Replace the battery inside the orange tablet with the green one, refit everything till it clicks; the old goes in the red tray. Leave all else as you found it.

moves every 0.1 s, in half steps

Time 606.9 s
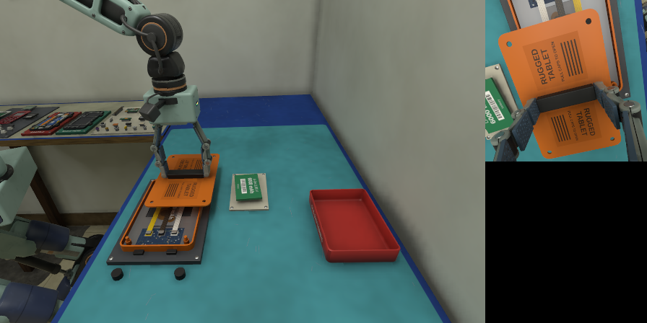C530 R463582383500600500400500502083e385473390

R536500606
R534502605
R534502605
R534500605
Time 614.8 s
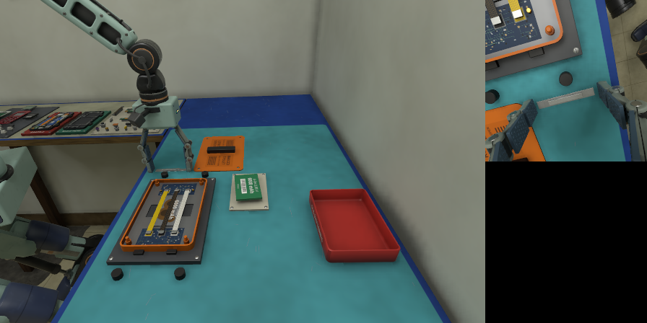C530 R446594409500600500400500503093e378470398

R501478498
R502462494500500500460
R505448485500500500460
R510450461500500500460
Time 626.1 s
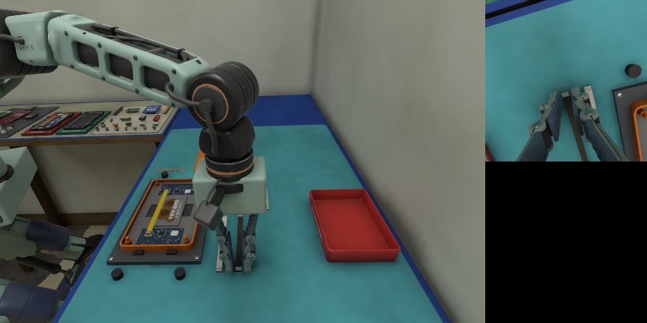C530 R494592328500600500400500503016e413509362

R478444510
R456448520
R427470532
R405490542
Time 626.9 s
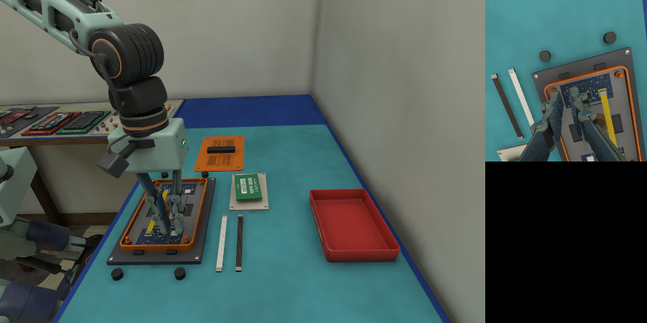C530 R461583343501600499400501503013e387476375

R425522533
R451532522
R478530510
R496522501
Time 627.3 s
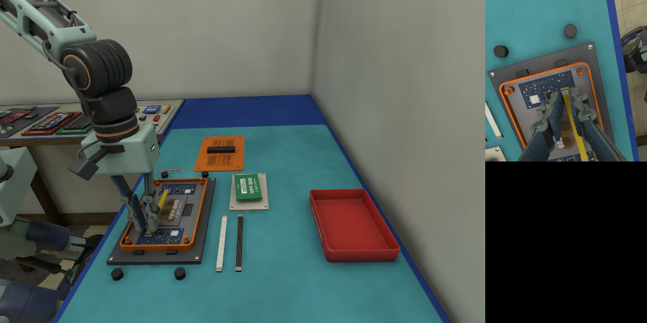C530 R450588348501600499400501503013e381471378

R501514498
R500508500
hold
hold
hold
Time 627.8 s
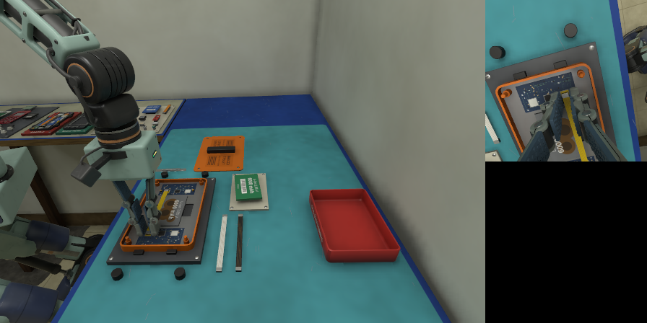C530 R450590348500600500400500503013e382472377

R500502500500500500487
hold
hold
R500502500
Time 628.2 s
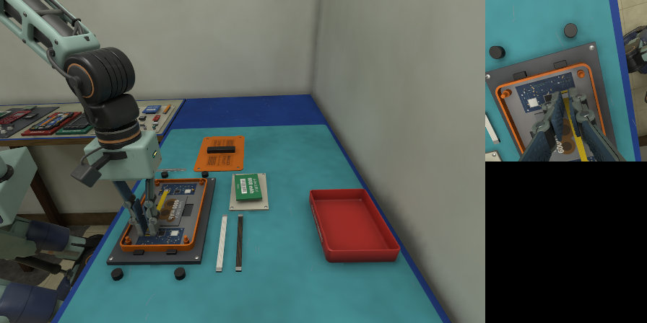C530 R450590348500600500400500503010e382472377

hold
R500494500
R500484500
R500468500
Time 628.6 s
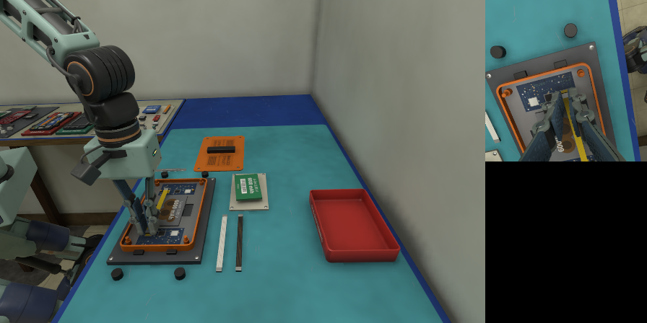C530 R450589348500600500400500503009e381472378

R500462500
R500474500
hold
hold
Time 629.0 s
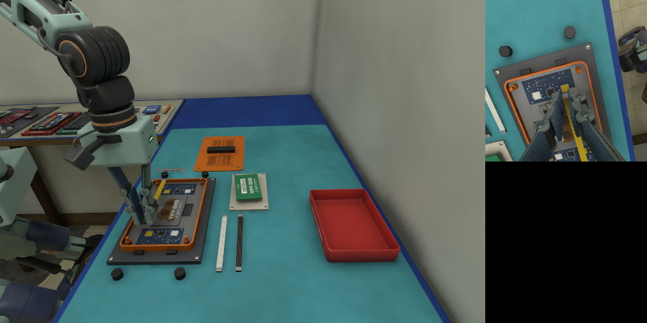C530 R450583348500600500400500503009e379470378

R500500500
R501500504
R502500528
R501500557
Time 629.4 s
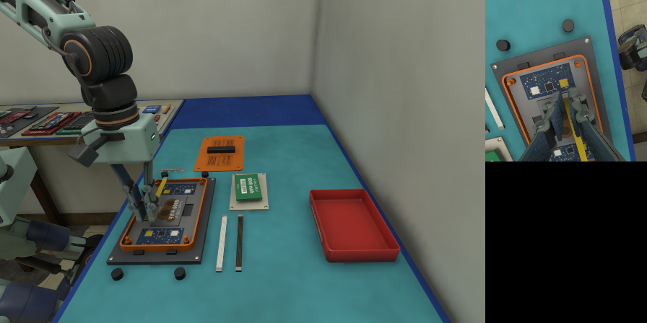C530 R450583352500600500400500503009e379470379

R502498582
R503500599
R503500606502500501500
R502500607
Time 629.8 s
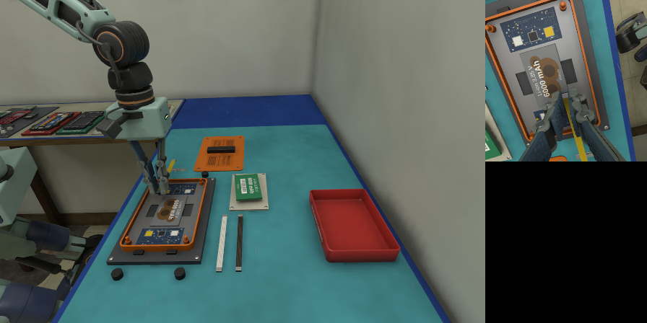C530 R451583374500600499400500503009e376468385

R503500604
R503500604
R503500606
R503502606
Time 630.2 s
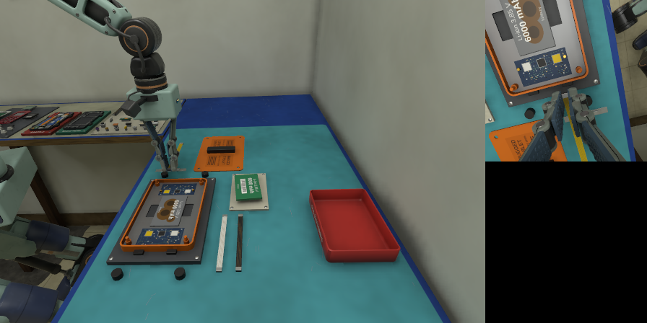C530 R451583397500600500400500503009e375468392

R503504604
R502512595
R502532568
R501550536
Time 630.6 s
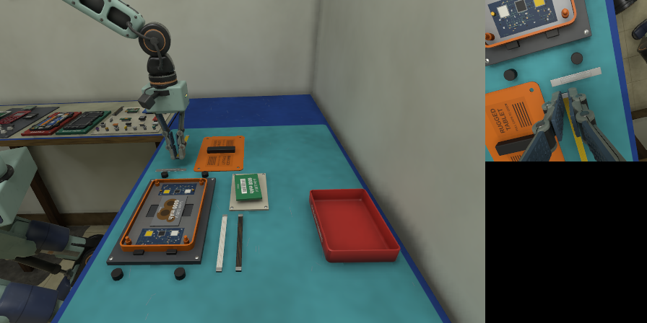C530 R452588414500600499400500503009e378471399

R500546515e520512517
R499532504
R500514500
R501504498
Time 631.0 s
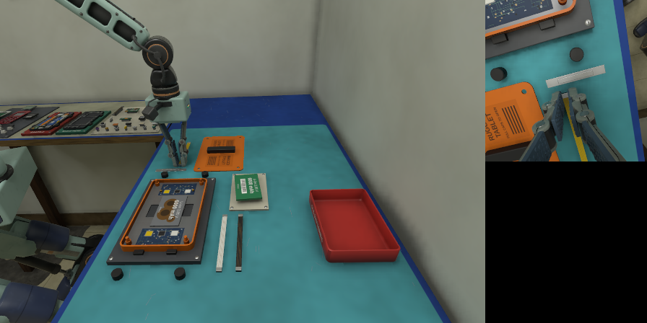C530 R451594415500600500400500503009e381473401

hold
hold
R501502498500500500510
R501502498500500500507
hold
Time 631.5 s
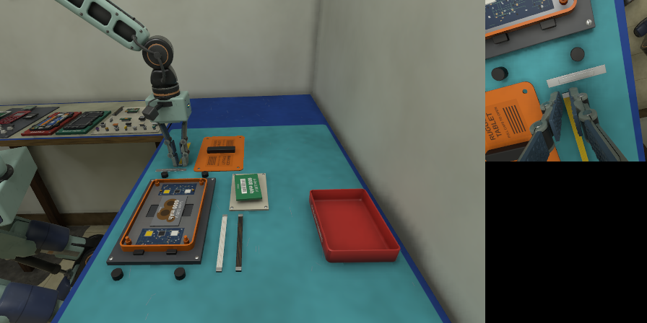C530 R452594415500600500400500503016e382473401

hold
R498496499
R498482499
R502462492500500500540
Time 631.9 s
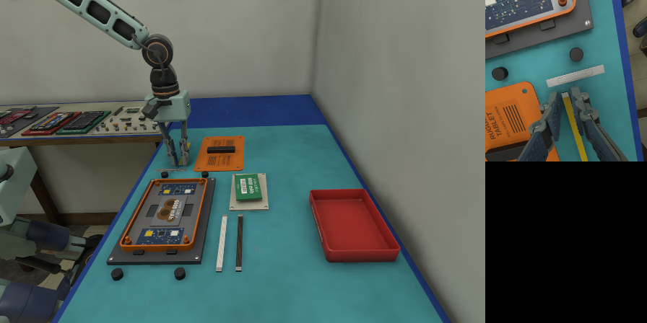C530 R451593415500600500400500503016e381472401

R502448482500500500540
R505452458500500500540
R506472427500500500535
R509490404
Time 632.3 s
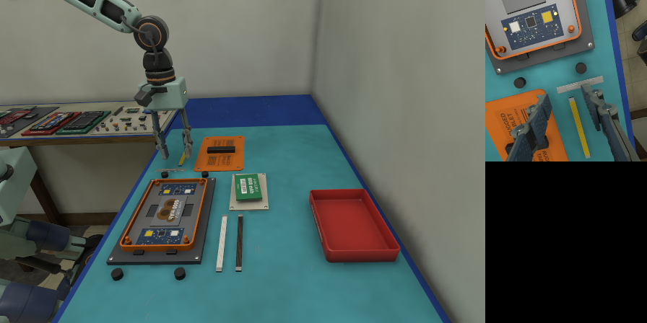C530 R453583406500600500400500503056e377469396

R510498400
R511500399
R510502400
R510502400
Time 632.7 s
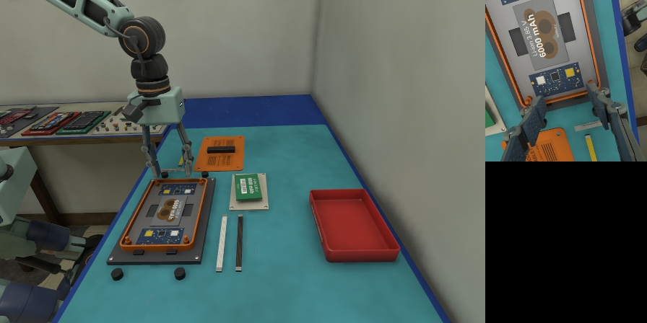C530 R454583387500600501400500503064e378469389

R509500398
R509508411
R505524437
R503534463
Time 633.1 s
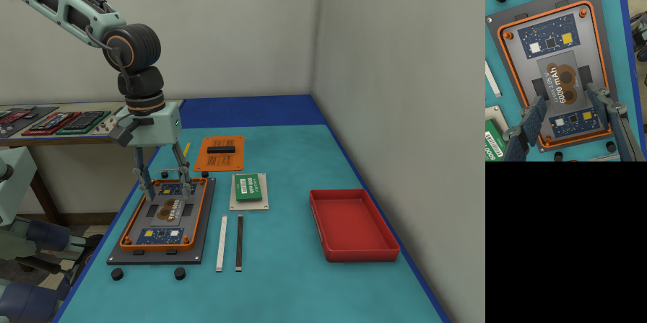C530 R456585365500600501400500503064e382472383

R501532484
R501524496
hold
hold
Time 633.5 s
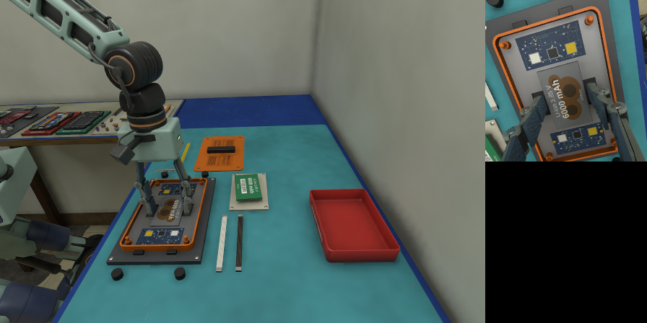C530 R457590363500600501400500503064e385473382

hold
R500500500500500500489
hold
hold
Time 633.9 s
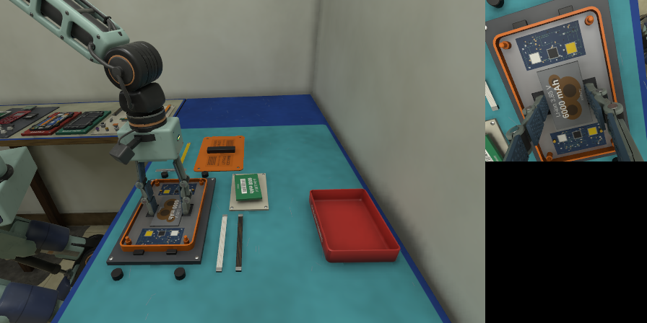C530 R457590363500600500400500503058e385473382

hold
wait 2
R499496502
R499488502
R500474500
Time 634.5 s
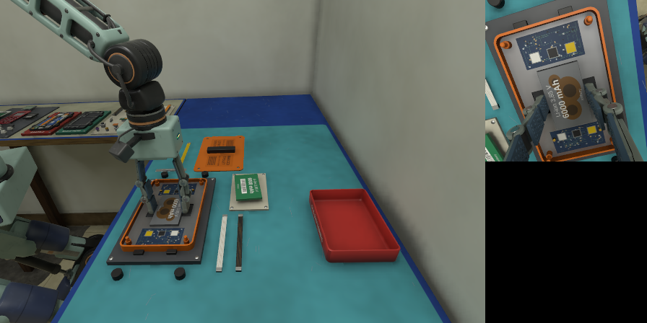C530 R457589363500600500400500503057e384473382

R500456500
R500462500
R500480500
hold
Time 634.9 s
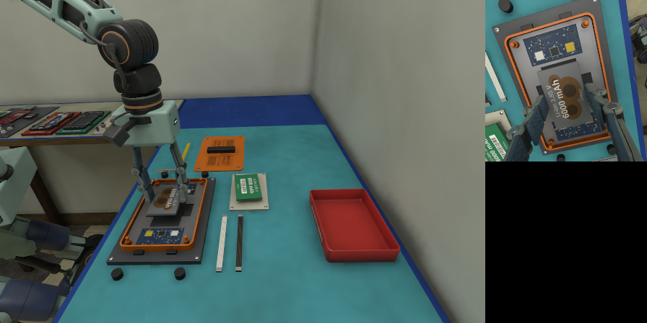C530 R457582363500600500400500503057e381471382

hold
hold
B503498500
B512493500
B525485500
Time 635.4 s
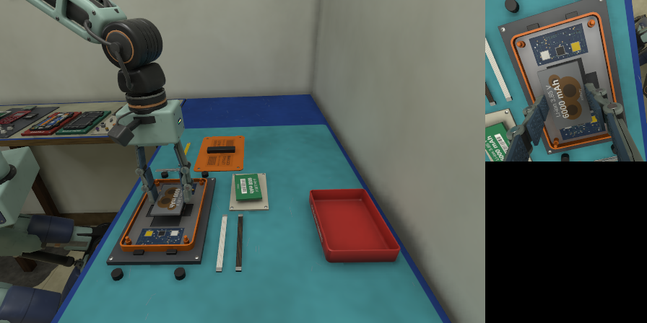C530 R460582362501600500400501503057e383471382

B537479500
B545474500
B550471499
B549471499
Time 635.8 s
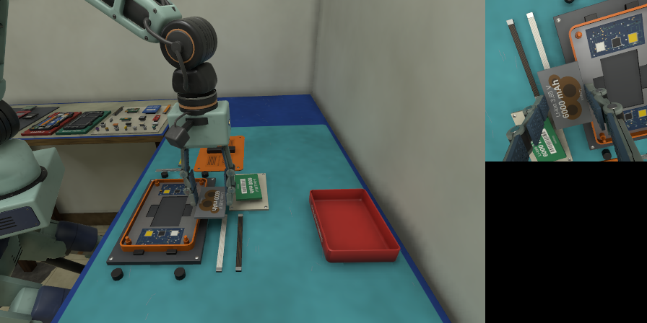C530 R484582359500600500400500503057e405471379

B544475500
B537479500
B526485500
B511493500
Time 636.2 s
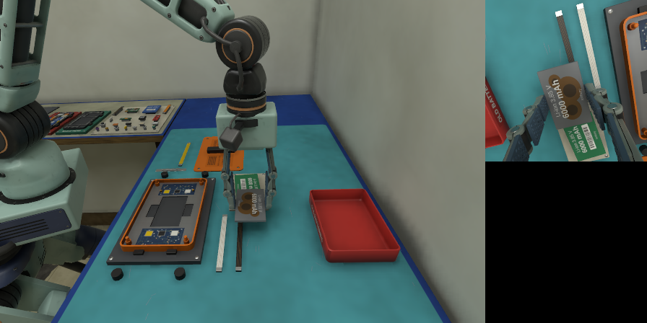C530 R500583356499600500400499503057e424471376

hold
hold
hold
hold
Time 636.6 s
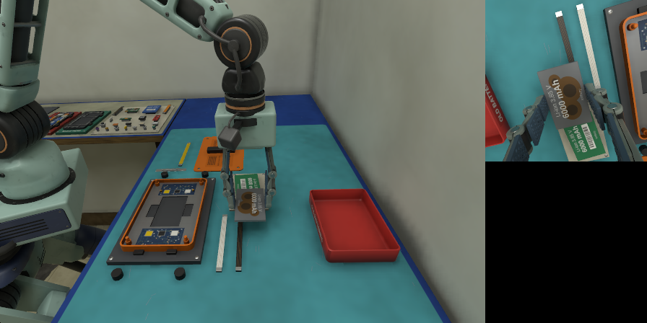C530 R499582356500600500400500503057e424471376

hold
R525498495
R553496491500502500500
R578498486
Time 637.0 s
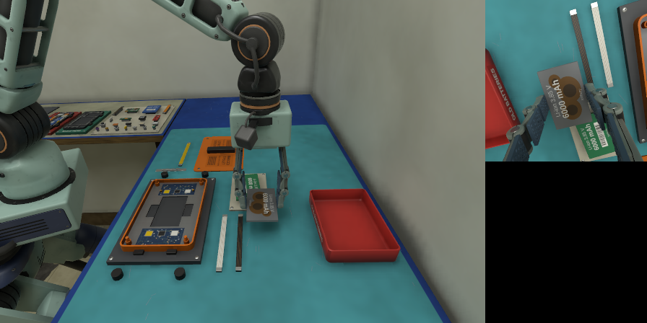C530 R505582355500600500400500504057e428474375

R591498484500502500500
R598500482
R598500482499504497500
R600500481
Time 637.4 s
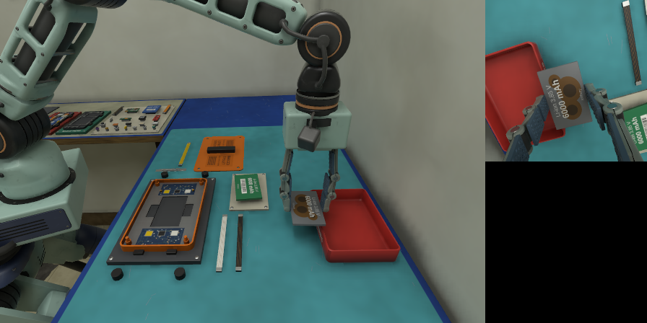C530 R526582352499600501400499506057e445488372

R597500484
R582502486499502497500
R560504489
R533502496
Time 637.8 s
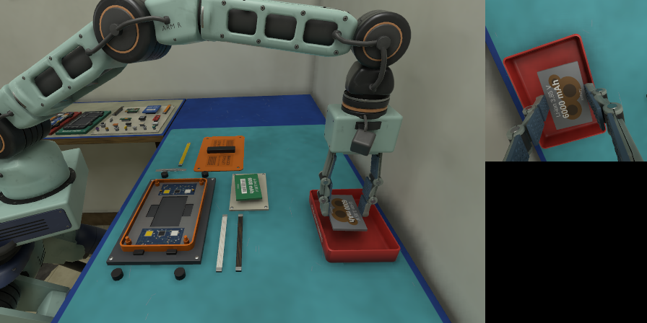C530 R544583348499600500400499507057e458508368

hold
R500498500501500498500
R500498500
R502500501
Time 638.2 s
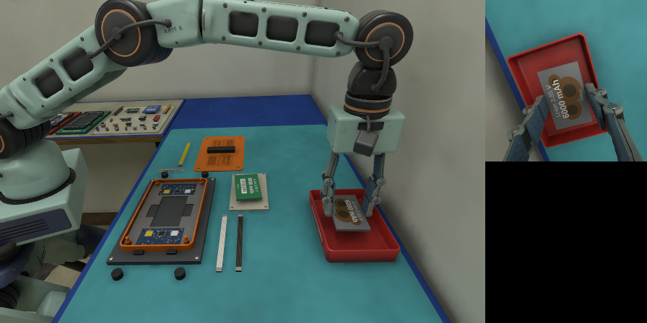C530 R545583348500600500400500507057e459509367

R508504502500496500500
R513514506500492500500
R510530503
R504542501
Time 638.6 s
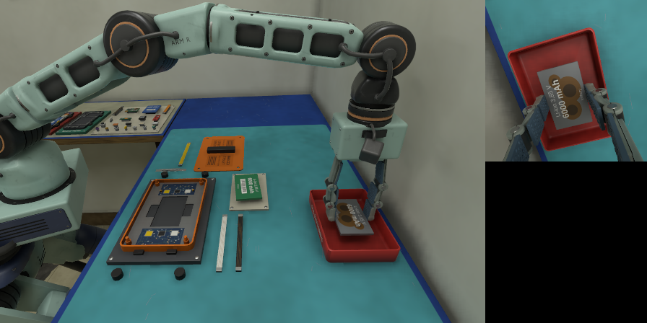C530 R547588349500600500400500504057e461513367

R500540500
R500526500
R500512500
R500502500
hold
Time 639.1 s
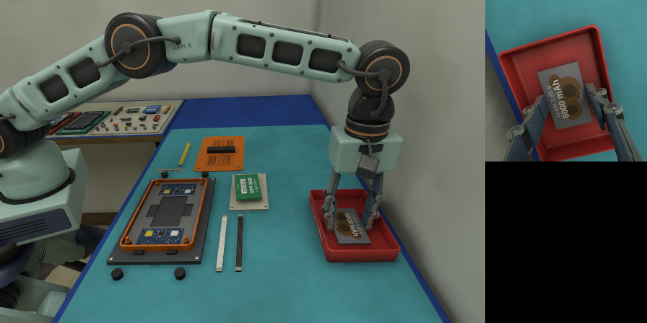C530 R547592349500600500400500504057e461513367

hold
R500502500500500500510
R500502500500500500509
hold
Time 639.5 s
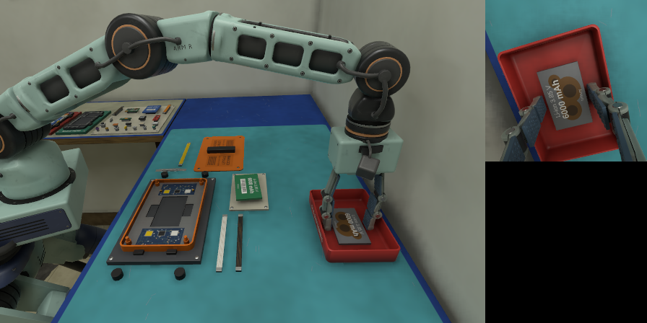C530 R547593349500600500400500504066e461514367

hold
R500480500
R500448500
R495440517500498500504
